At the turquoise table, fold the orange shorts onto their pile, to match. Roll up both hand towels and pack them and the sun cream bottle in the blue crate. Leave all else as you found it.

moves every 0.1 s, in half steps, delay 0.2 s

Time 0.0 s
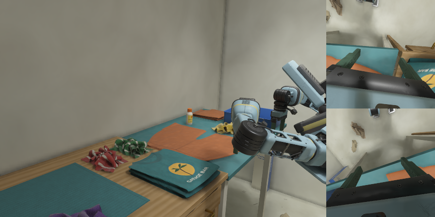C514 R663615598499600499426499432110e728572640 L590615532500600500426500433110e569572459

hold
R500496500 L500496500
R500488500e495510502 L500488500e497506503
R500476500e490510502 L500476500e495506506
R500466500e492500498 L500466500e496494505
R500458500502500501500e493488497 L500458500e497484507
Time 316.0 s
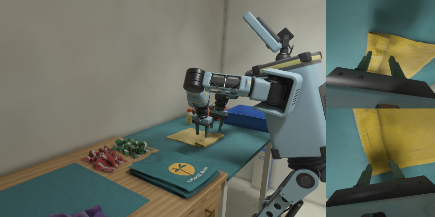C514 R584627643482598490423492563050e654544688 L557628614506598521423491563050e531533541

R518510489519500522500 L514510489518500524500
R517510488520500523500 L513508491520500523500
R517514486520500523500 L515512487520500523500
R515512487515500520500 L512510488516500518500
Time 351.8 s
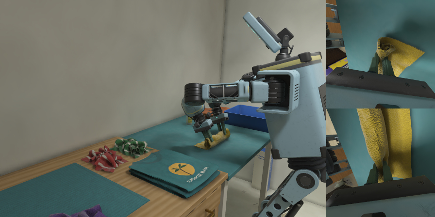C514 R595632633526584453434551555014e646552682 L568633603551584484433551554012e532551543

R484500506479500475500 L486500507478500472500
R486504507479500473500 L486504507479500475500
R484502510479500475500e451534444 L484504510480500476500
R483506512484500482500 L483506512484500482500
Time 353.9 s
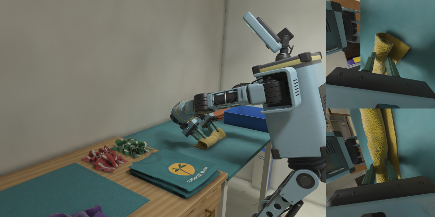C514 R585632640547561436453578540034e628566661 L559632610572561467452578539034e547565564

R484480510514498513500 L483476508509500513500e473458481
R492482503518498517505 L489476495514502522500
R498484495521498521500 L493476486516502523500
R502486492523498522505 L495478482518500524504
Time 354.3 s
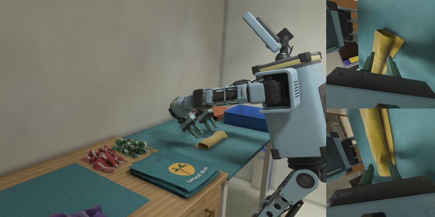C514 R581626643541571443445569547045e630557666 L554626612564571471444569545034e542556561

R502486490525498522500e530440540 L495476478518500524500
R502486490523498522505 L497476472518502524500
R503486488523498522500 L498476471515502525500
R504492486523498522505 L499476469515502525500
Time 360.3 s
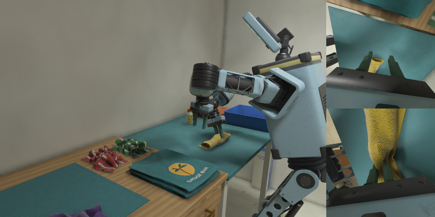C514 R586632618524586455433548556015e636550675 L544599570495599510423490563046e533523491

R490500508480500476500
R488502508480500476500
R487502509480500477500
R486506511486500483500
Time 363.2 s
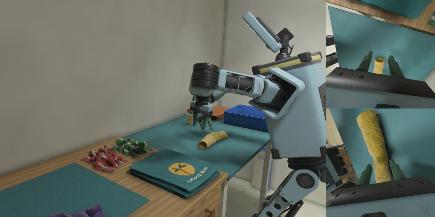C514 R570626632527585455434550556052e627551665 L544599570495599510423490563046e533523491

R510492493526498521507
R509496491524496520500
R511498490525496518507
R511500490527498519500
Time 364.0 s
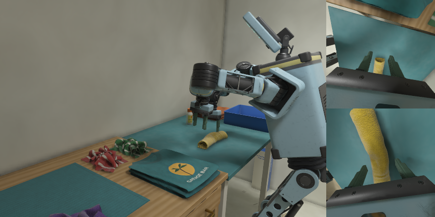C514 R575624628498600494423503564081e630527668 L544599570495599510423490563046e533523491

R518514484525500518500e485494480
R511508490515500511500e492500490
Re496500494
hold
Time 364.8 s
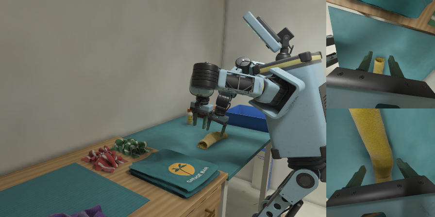C514 R578627624485598512424481562088e627524663 L544599570495599510423490563046e533523491

R486548507493500492500
R494542504496500494500
R498532499495500496500
R498524499495500496476
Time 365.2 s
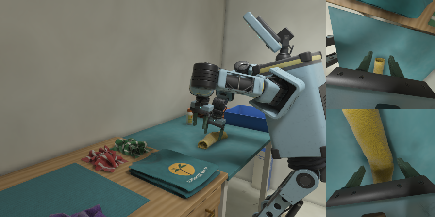C514 R575634625490599509424486563092e625531663 L544599570495599510423490563046e533523491

R500514500495500496500
R500504500495500496463
R500496500495500496500
R500490500494500493490
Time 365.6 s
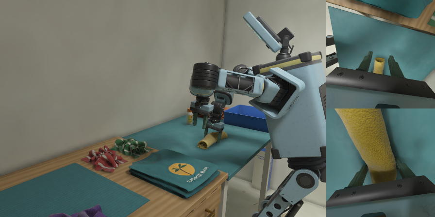C514 R575639625494600506423491564066e625537663 L544599570495599510423490563046e533523491

R500484500493500490490
R500480500493500492490
R501484498495500496490
R500488500499500497490
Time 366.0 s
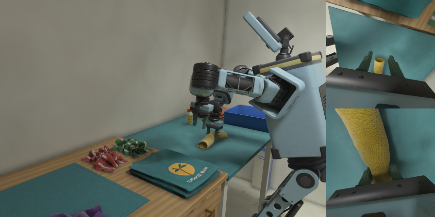C514 R575637625498600502423497564041e625537664 L544599570495599510423490563046e533523491

R500492500500500500490
R500494500500500500490
R500496500500500500490
R500498500500500500490
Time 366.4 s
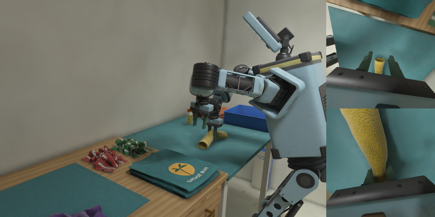C514 R575635625500600500423500564022e626536665 L544599570495599510423490563046e533523491

R500500500500500500490
R500500500500500500491
R500500500500500500491
R500500500500500500491
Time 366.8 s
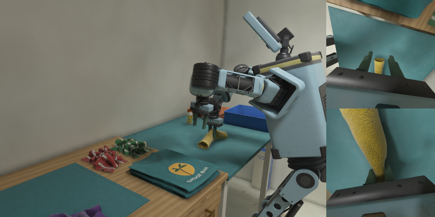C514 R575634625500600500423500564018e626536665 L544599570495599510423490563046e533523491

R500496500500500500491
R502478501
R504458502
R505448502
R510448502
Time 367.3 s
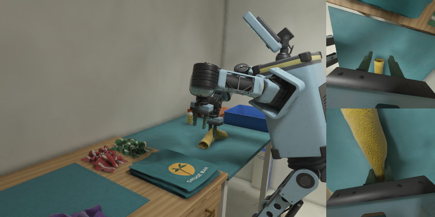C514 R575631625500600501423500564018e626535665 L544599570495599510423490563046e533523491

R511450505e514460508
R512450508
R518448513
R524444520
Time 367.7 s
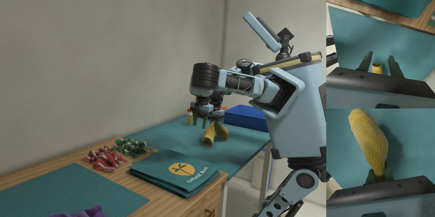C514 R578619626500600501423500564017e630525668 L544599570495599510423490563046e533523491

R534444527
R546442534
R555442543
R562442548
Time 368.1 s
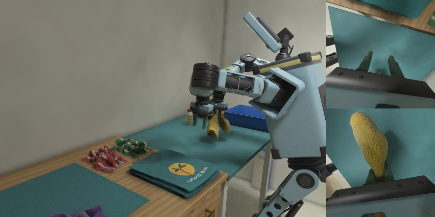C514 R583608631500600501423500564017e636518672 L544599570495599510423490563046e533523491

R566444552e585462539
R569448556e591466537
R573454557499500497500e599476534
R573462557e601486533
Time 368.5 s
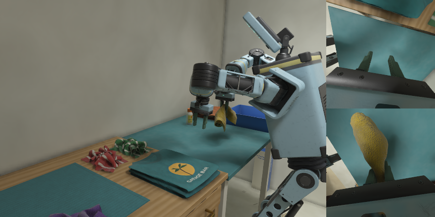C514 R597596642500600501423499564017e653510681 L544599570495599510423490563046e533523491

R571470557e596494526
R569480556e595504524
R568486553e593508518
R566492552498498499500e593526518
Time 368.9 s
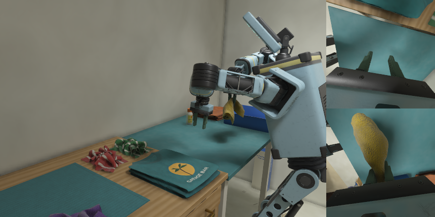C514 R612588655500600500423500564017e674507688 L544599570495599510423490563046e533523491

R566494552e595542517
R570496554
R572496555e598546503
R572494555e596554498
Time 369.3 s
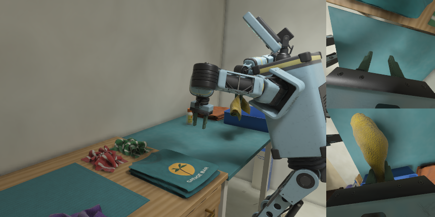C514 R626587666500600500423500563017e695512692 L544599570495599510423490563046e533523491

R572496555
R573496557
R573498557
R572498555
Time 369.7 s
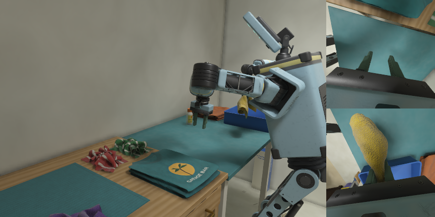C514 R644585680500600500423500564017e720526690 L544599570495599510423490563046e533523491

R571498552
R569498551
R566498552
R563500551
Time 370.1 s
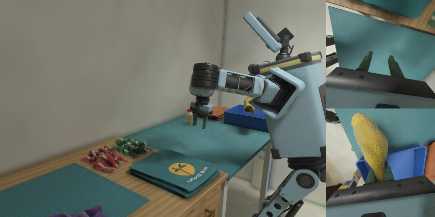C514 R657585690500600500423500564017e732534685 L544599570495599510423490563046e533523491

R562502548
R561504545
R557506544
R555510543
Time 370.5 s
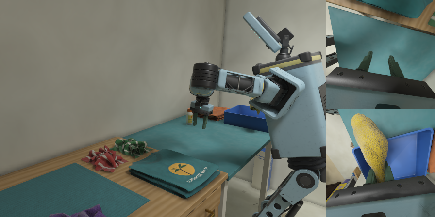C514 R672585703500600501423500564017e744543677 L544599570495599510423490563046e533523491

R555512543500500500500
R553514542e518524480
R552514541
R547514537
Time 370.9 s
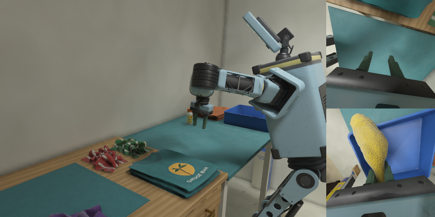C514 R683587711500600500423500564017e748546674 L544599570495599510423490563046e533523491

R531510523
hold
hold
hold
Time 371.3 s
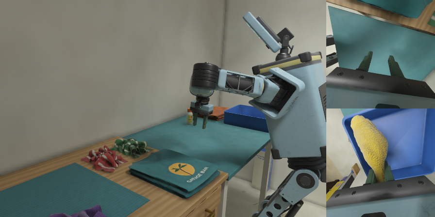C514 R691590717500600501423500564017e751550671 L544599570495599510423490563046e533523491

hold
hold
hold
hold
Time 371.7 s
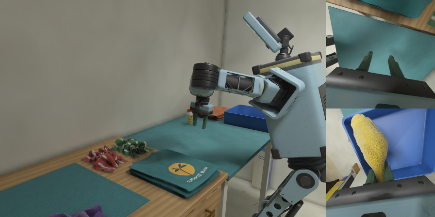C514 R691590717500600501423500564017e751550671 L544599570495599510423490563046e533523491

hold
hold
hold
hold
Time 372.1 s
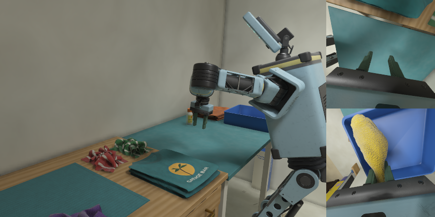C514 R691589717500600501423500564017e751550671 L544599570495599510423490563046e533523491

hold
hold
hold
hold
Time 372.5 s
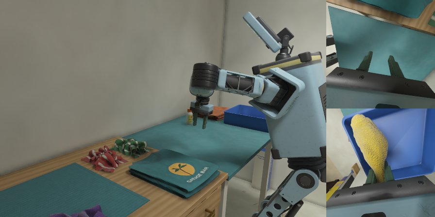C514 R691589717500600501423500564017e751550671 L544599570495599510423490563046e533523491

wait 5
R506520505
R511542509
R513552510
R512550508e502510495
R511550505e502512495
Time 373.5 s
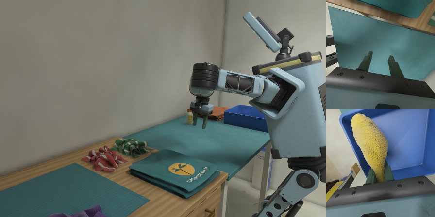C514 R692594718501600501423500564017e752550670 L544599570495599510423490563046e533523491

R507550503500500500500
R506550501
R506550501
R505552498
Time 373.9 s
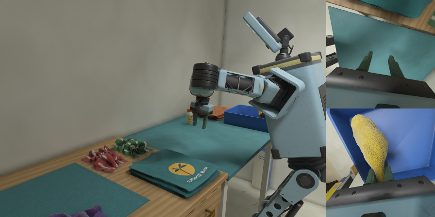C514 R694606719501600500423500564017e753551669 L544599570495599510423490563046e533523491

R506550496
R507548494e502488501
R510544492e502484501
R514540489497500497500e502486501
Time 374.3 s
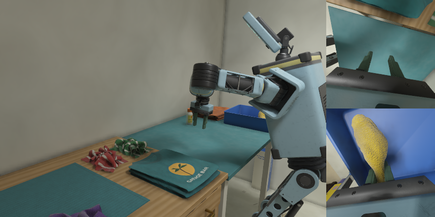C514 R695616719501600500423500564017e753551668 L544599570495599510423490563046e533523491

R520536485496500494500e498488505
R524532482494500493500e498490504
R523528480493500492500e499492502
R522522481493500492500
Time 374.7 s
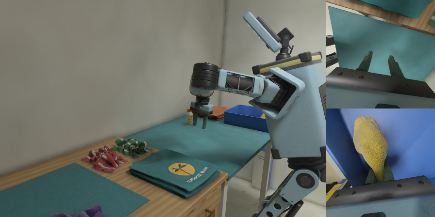C514 R698625717503600499423503564017e753548669 L544599570495599510423490563046e533523491

R521520483494500493500
R518518484496500494500
R516514485496500494500
R514510489494500493500
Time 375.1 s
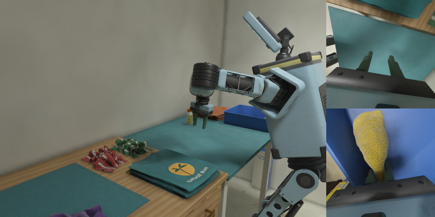C514 R704631712508599494423510563017e753547668 L544599570495599510423490563046e533523491

R513508491494500495500e497490507
R508506493495500496500e498490505
Re498494504
R500500500
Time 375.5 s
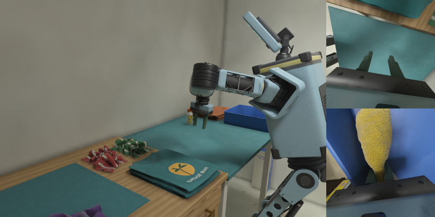C514 R706633710511599491424514563017e753546669 L544599570495599510423490563046e533523491

hold
hold
R497504503502500501510
R493508506501500503531
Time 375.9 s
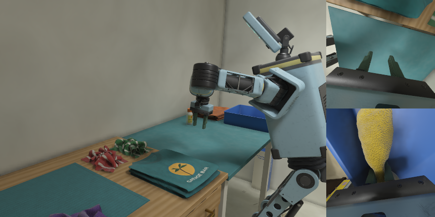C514 R706633710512599491424515563017e753545669 L544599570495599510423490563046e533523491

R493508506501500503500
R495504506502500501521
R496500505502500501500
R494494504501500503500
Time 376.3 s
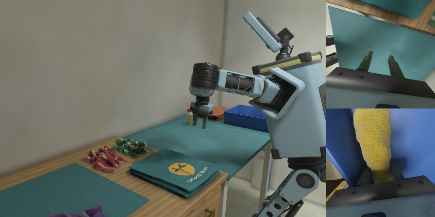C514 R705634711511599491424514563048e752545670 L544599570495599510423490563046e533523491

R493480506501500503500
R495464506503500503500
R494446504
R494430504501500503500
